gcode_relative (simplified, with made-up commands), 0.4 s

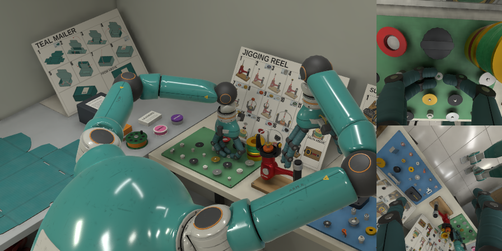R 482 -156 254, 1 0 -100, -90 43 0, 126, tips 0 -75 146, 12 74 147, -12 74 147. L 572 271 -1, 0 -1 -100, 12 -99 1, 9, tips 0 15 129, 12 -11 131, -12 -12 130. Base. Camera -536 -1011 1153, 51 69 -52, 77 -63 -8

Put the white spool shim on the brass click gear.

T2 G91 G1 X0.3 Y0.1 Z-0.8 A0.0 B0.0 C0.0 S0.0
T2 M100 (thumb) 0.0 -0.5 0.2
T2 M100 (index) 0.0 1.1 -0.5
T2 M100 (middle) 0.0 1.5 0.1
